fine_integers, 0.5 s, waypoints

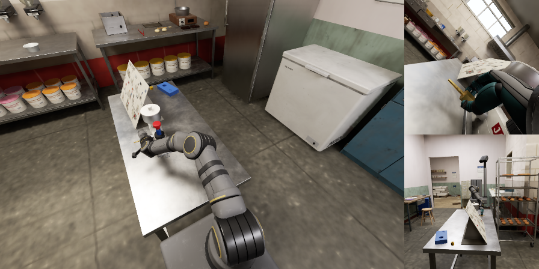R 724 115 850, 50 -1 -87, 87 -2 50, 16, tips 13 24 104, 20 53 105, 5 53 105. Base. Head -28 46. Camera 11 121 1551, 61 -33 -72, -47 -88 0
72409,11483,85014,19465,19014,5108,1640,1266,2382,10401,1952,5274,10482,506,5290,10511,0,0,0,-4915,8105

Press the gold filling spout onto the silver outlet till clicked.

72432,11277,85074,19412,19136,5164,170,1395,4046,9866,1827,4355,10179,476,4492,10085,22,46,-6,-4911,8105
